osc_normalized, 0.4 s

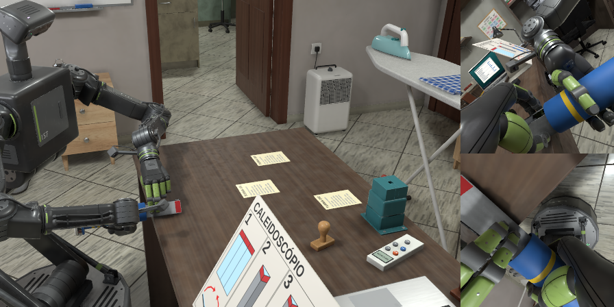R 366 -104 17, -59 81 0, 3 2 -100, 14, tips 16 33 122, 21 61 123, 4 61 122, -12 59 119, -28 72 109. L 454 -87 23, 20 -29 -94, -51 78 -35, 29, tips 15 -25 124, 24 -69 125, 7 -70 126, -10 -40 65, -21 -39 58. Base. Camera 991 -1218 796, -23 87 -44, 97 26 0

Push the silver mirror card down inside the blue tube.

[0.000, 0.000, 0.000, 0.000, 0.000, 0.000, 1.00, 0.000, 0.000, 0.000, 0.000, 0.000, 0.000, 0.000, 0.000, 0.000, 0.000, 0.000, 0.000, 0.000, 0.000, 0.000, -0.016, 0.031, 0.325, 0.133, 0.090, 0.002, 0.02, -0.003, 0.066, 0.001, 0.003, -0.063, 0.003, 0.000, -0.058, 0.001, 0.000, 0.000, 0.000, 0.000, 0.000, 0.000, 0.000, 0.000, 0.000]
